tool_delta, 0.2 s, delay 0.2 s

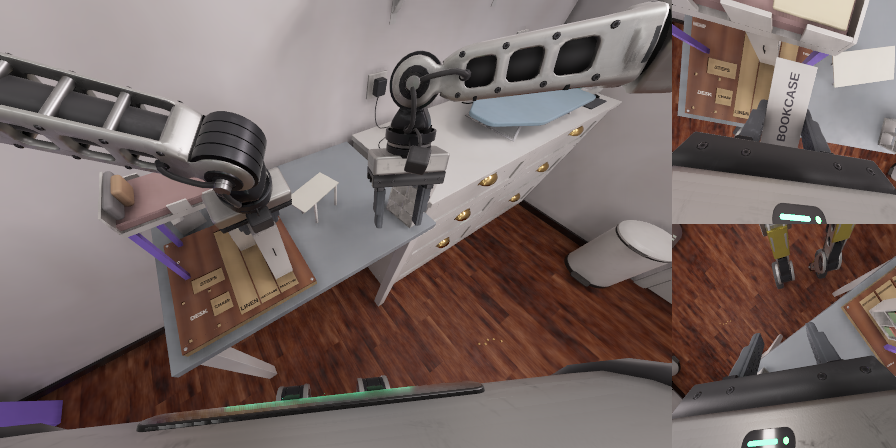R 112 317 250, 3 94 -34, -100 0 -9, 60. L -143 334 256, -18 94 30, 85 -1 52, 44. Base. Head -5 53. Camera 538, 0 80 60, 100 0 0

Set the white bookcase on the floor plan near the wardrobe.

R500500500 L502500509500500500490 B500500500 E501500
